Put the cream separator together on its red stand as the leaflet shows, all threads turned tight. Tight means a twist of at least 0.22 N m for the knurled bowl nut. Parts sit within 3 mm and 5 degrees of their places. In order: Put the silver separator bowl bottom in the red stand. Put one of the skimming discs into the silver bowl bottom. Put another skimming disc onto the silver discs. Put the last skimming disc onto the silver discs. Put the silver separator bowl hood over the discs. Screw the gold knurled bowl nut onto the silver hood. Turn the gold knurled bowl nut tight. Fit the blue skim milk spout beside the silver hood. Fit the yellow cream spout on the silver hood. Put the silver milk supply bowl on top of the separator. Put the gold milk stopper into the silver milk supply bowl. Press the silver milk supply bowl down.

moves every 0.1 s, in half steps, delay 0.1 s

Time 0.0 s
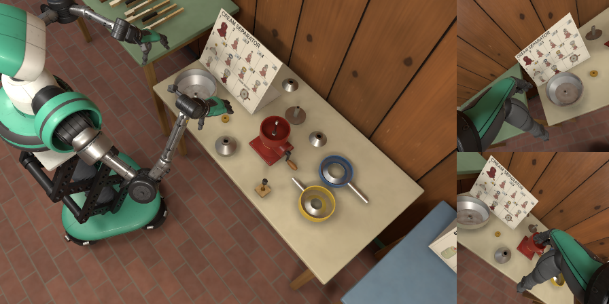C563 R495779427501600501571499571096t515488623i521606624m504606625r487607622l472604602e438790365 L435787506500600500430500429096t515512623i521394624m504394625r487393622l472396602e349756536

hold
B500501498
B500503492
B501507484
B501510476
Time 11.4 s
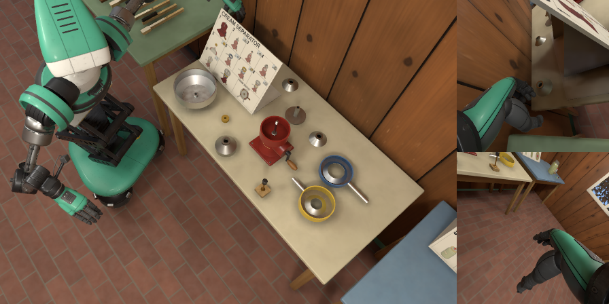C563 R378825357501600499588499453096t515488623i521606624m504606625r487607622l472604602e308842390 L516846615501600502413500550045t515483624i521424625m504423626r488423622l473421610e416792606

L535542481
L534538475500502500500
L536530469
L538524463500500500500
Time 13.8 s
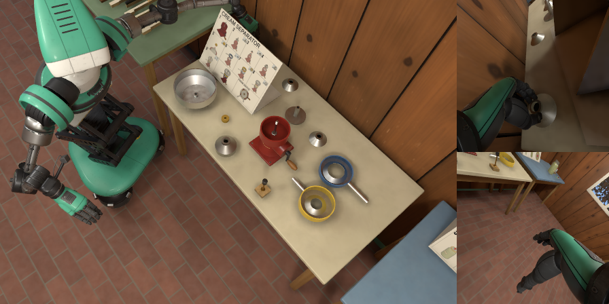C563 R378825357501600499588499453096t515488623i521606624m504606625r487607622l472604602e308842390 L536864600500600500415500552028t515476624i521433626m504433625r488439622l472436610e439807589

L500500500i499510498m500505499r500501500l500501500
L496486502t502483496
L493472503m501506499
L493476503i500512496m501506498
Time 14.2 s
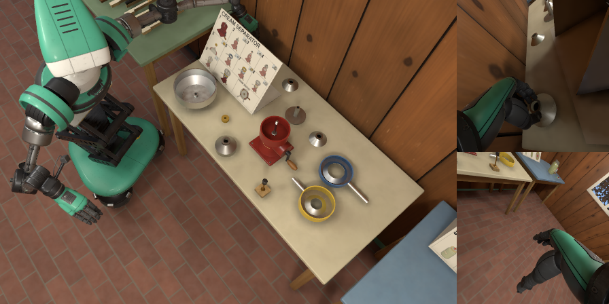C563 R379825357501600499588499453096t515488623i521606624m504606625r487607622l472604602e307842390 L535862601500600500415500552026t515474624i521432626m503433625r488440622l472437610e438807589

hold
hold
hold
L487496515
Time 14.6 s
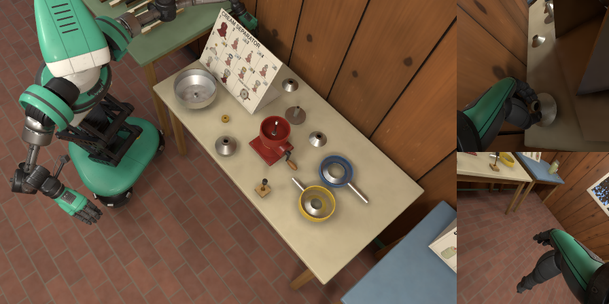C563 R378825357501600499588499453096t515488623i521606624m504606625r487607622l472604602e307842390 L535860601500600500415500552026t515474624i522433625m504433625r488440622l472438610e437805591

L475492529
L468488539
L468486539
L469478534
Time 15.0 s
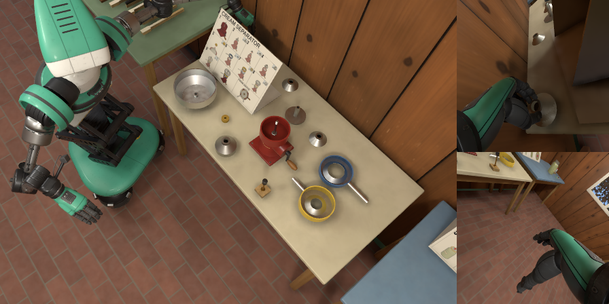C563 R378825357501600499588499453096t515488623i521606624m504606625r487607622l472604602e308842390 L529858607500600500415500552026t515474624i522433625m504433625r488440622l472438610e433804595

L472470529
L478460524
L484452516
L487436508
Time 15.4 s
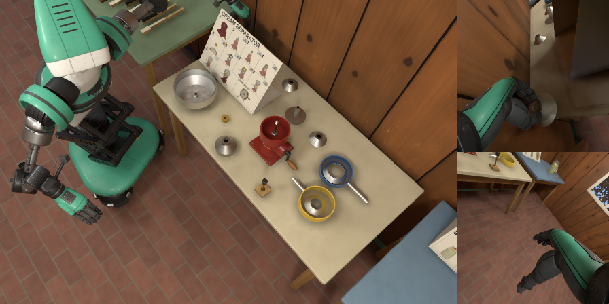C563 R378825357501600499588499453096t515488623i521606624m504606625r487607622l472604602e307842390 L524853612500600500415500552026t515474624i522433625m504433625r488440622l472438610e427800600

L492420501
L492406497
L491398491
L489394488
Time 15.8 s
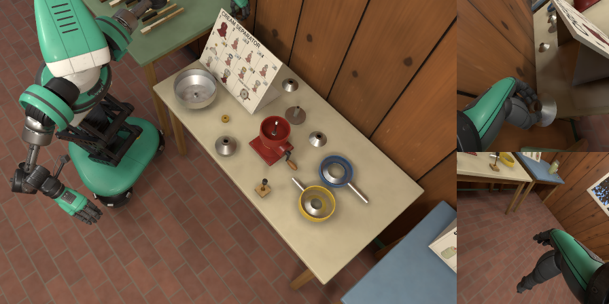C563 R378825357501600499588499453096t515488623i521606624m504606625r487607622l472604602e307842390 L522833612500600500415500552026t515474624i522433625m504434625r488440622l472438610e425796601

L488394486
L486392485
L485392482500502500500
L485394480500508500500e543480464
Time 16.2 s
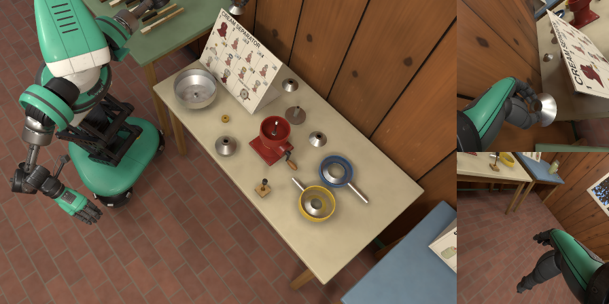C563 R378825357501600499588499453096t515488623i521606624m504606625r487607622l472604602e307842390 L519810610501600500415501552026t515474624i522433625m504434625r488440622l472438610e428795599

L484398474500512503500e543464457
Re501500498 L473410454500514503500
L464426436502516501500e505492493
L458452421502516501500e484512516
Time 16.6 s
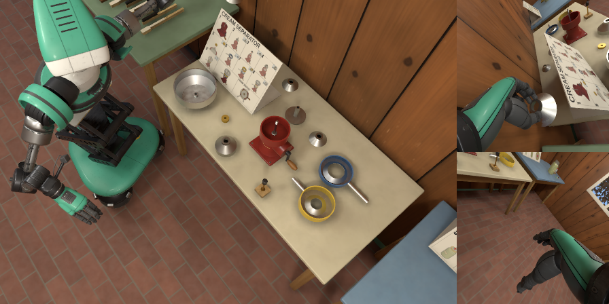C563 R378825357501600499588499453096t515488623i521606624m504606625r487607622l472604602e307841390 L515790602500600500419500559026t515474624i522433625m504434625r488440622l472438610e435789593

L452468412500516500500e470512528
L449488406499516502500
L449496403497516500500
L450504401497516500500
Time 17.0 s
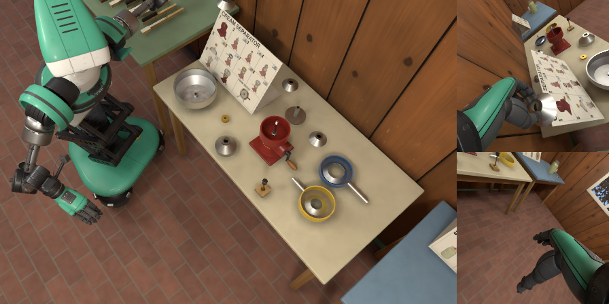C563 R378825357501600499588499453096t515488623i521606624m504606625r487607622l472604602e307842390 L505784583500600501426500568026t515474624i522433625m504434625r488440622l472438610e430792597

L450510401499516502500
L451516402498516503500
L451520402496516502500
L451524402497516500500
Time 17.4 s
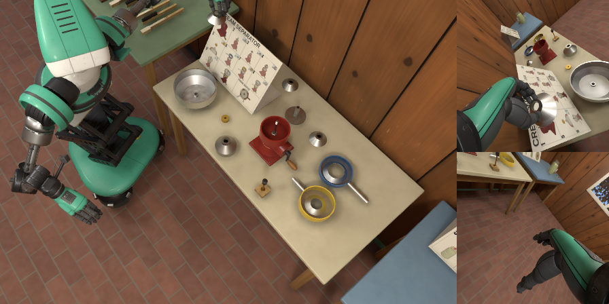C563 R378825357501600499588499453096t515488623i521606624m504606625r487607622l472604602e307842390 L495786562500600501435499576026t515474624i522433625m504434625r488440622l472438610e423792602

L453528403497516500500
L455532405498516503500
L455534405498516503500
L455538405497516500500
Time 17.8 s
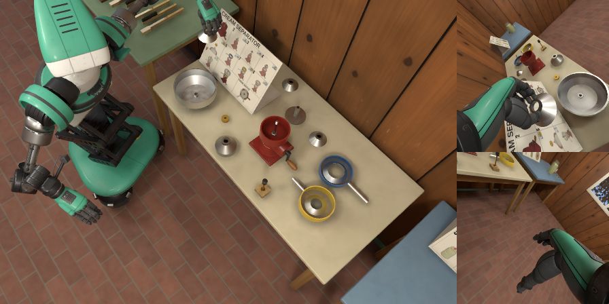C563 R378825357501600499588499453096t515488623i521606624m504606625r487607622l472604602e307842390 L486791544500600501442499582026t515474624i522433625m504434625r488440622l472438610e421792604

L455538407497516500500
L454540409499516502500
L455540407499516502500
L455538407497516500500
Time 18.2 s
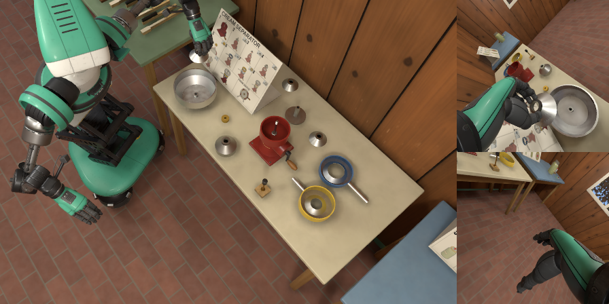C563 R378825357501600499588499453096t515488623i521606624m504606625r487607622l472604602e307842390 L476801521500600501453499588026t515474624i522433625m504434625r488440622l472438610e424793602

L455538407498516499500e540514472
L456538410500514500500e543512467
L458534414500514500500
L465528429499516502500
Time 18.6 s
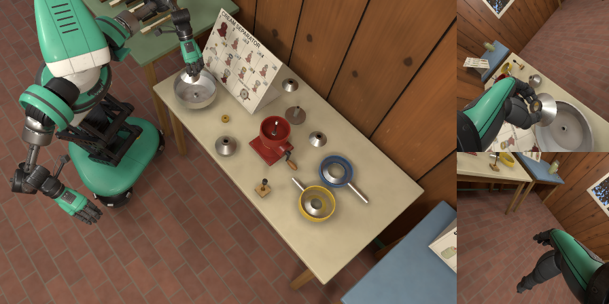C563 R378825357501600499588499453096t515488623i521606624m504606625r487607622l472604602e308842390 L467809501500600501463499593026t515474624i522433625m504434625r488440622l472438610e433796596

L475520448497514500500
L485512472498508499500
hold
hold
